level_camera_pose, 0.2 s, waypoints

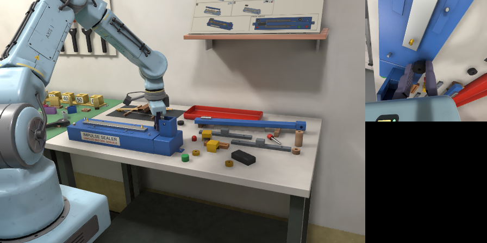R -106 385 1017, -1 100 0, -22 0 98, 25. Base. Camera 454, -2 35 94, 100 5 0
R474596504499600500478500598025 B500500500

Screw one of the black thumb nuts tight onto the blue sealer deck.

R475597504499600500527500596017
